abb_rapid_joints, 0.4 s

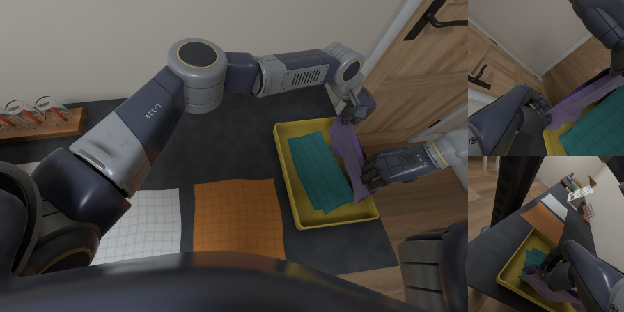R joints 94 75 -97 99 110 -90 -98, 299 -339 131, 1 -1 -100, -22 97 -1, 0, tips 16 43 122, 21 57 125, 4 56 124, -13 54 121, -28 55 109. L joints -27 82 -96 35 103 -45 -21, 489 -291 132, 0 0 -100, -23 97 0, 1, tips 16 -43 122, 21 -58 125, 4 -60 125, -13 -55 122, -28 -57 110. Torso joints 613. Base. Head 6 64. Camera 95 3 653, 43 5 -90, 10 -99 0
T_ROB_R: MoveAbsJ [93.9,75.1,-97.2,99.4,110.4,-89.6,-97.5], vmax, fine, tool0;
T_ROB_R: g_MoveTo 0.0;
T_ROB_R: Set_thumb [15.8,43.1,121.8];
T_ROB_R: Set_index [21.4,57.2,124.6];
T_ROB_R: Set_middle [4.4,56.0,124.4];
T_ROB_R: Set_ring [-12.7,53.5,121.2];
T_ROB_R: Set_little [-28.1,55.1,109.3];
T_ROB_L: MoveAbsJ [-26.7,82.0,-96.2,34.7,103.5,-44.7,-21.3], vmax, fine, tool0;
T_ROB_L: g_MoveTo 1.0;
T_ROB_L: Set_thumb [15.6,-43.0,122.3];
T_ROB_L: Set_index [20.8,-58.0,124.7];
T_ROB_L: Set_middle [3.6,-59.8,124.7];
T_ROB_L: Set_ring [-12.5,-54.9,122.0];
T_ROB_L: Set_little [-27.8,-56.7,109.6];
Set_torso [613.1];
Set_base [0.0,0.0,0.0];
Set_head [5.8,64.2];

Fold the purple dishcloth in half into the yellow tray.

T_ROB_R: MoveAbsJ [94.0,73.9,-99.7,101.9,105.9,-86.4,-95.8], vmax, fine, tool0;
T_ROB_R: Set_thumb [17.0,54.4,117.0];
T_ROB_R: Set_index [20.2,49.1,121.4];
T_ROB_R: Set_middle [4.5,53.1,123.2];
T_ROB_R: Set_ring [-12.7,54.3,121.1];
T_ROB_R: Set_little [-28.0,55.1,109.3];
T_ROB_L: MoveAbsJ [-23.2,80.1,-98.0,39.7,103.3,-39.2,-21.0], vmax, fine, tool0;
T_ROB_L: g_MoveTo 0.0;
T_ROB_L: Set_thumb [17.1,-54.6,117.2];
T_ROB_L: Set_index [20.8,-50.0,121.5];
T_ROB_L: Set_middle [3.9,-55.2,122.8];
T_ROB_L: Set_ring [-12.5,-54.7,122.0];
T_ROB_L: Set_little [-27.7,-56.7,109.6];
Set_base [0.0,-0.1,0.0];
Set_head [5.8,64.1];
